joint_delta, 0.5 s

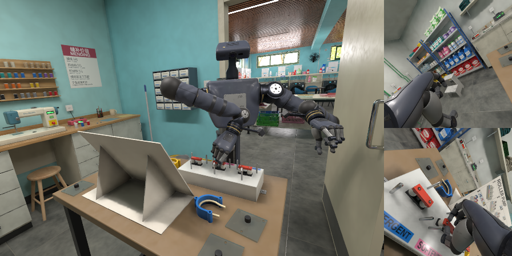R joints 105 19 -117 117 72 -102 118, 444 -137 83, -18 -33 -93, 88 -48 0, 4, tips 18 33 106, 18 60 108, 7 45 66, -10 42 59, -22 40 54. L joints 28 54 -29 133 21 -68 48, 537 218 152, 46 -6 -89, -88 12 -46, 41, tips 15 -8 117, 15 -85 119, 6 -43 74, -10 -40 66, -21 -39 59. Torso joints 690. Base. Camera 1115 -228 415, -97 -2 -25, -1 100 -7

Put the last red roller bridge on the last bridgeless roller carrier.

R501499498500501502501508t500495501i500506500m500500501r500500501l500500501 L500500500500500500500501t500500500i500500500m500500499r500500500l500500500 B500500500
